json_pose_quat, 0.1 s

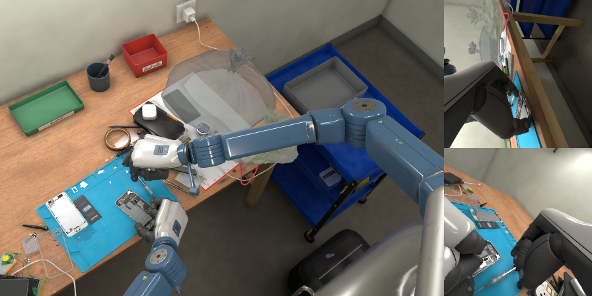R 755 103 67, 23 27 -94, 66 66 35, 0, tips 30 63 114, 25 67 176, 9 62 106, -14 57 94, -31 55 85. L 639 126 19, 73 19 -66, -26 96 -1, 38, tips 20 -24 176, 21 -105 178, 9 -62 94, -14 -59 84, -30 -58 76. Camera 178 408 1323, 35 -40 -85, -59 -79 13
{"right": {"position": [0.755, 0.103, 0.067], "rotation": [0.057, 0.373, 0.910, 0.171], "gripper": 0.000, "thumb": [0.030, 0.063, 0.114], "index": [0.025, 0.067, 0.176], "middle": [0.009, 0.062, 0.106], "ring": [-0.014, 0.057, 0.094], "little": [-0.031, 0.055, 0.085]}, "left": {"position": [0.639, 0.126, 0.019], "rotation": [0.409, -0.122, 0.903, 0.052], "gripper": 0.038, "thumb": [0.020, -0.024, 0.176], "index": [0.021, -0.105, 0.178], "middle": [0.009, -0.062, 0.094], "ring": [-0.014, -0.059, 0.084], "little": [-0.030, -0.058, 0.076]}}

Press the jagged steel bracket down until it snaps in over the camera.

{"right": {"position": [0.753, 0.109, 0.064], "rotation": [0.057, 0.314, 0.919, 0.234], "thumb": [0.030, 0.063, 0.113], "index": [0.024, 0.068, 0.177], "middle": [0.009, 0.062, 0.105]}, "left": {"position": [0.639, 0.127, 0.017], "rotation": [0.407, -0.123, 0.904, 0.052], "gripper": 0.024, "thumb": [0.022, -0.030, 0.176], "index": [0.022, -0.099, 0.177], "ring": [-0.015, -0.059, 0.084]}}
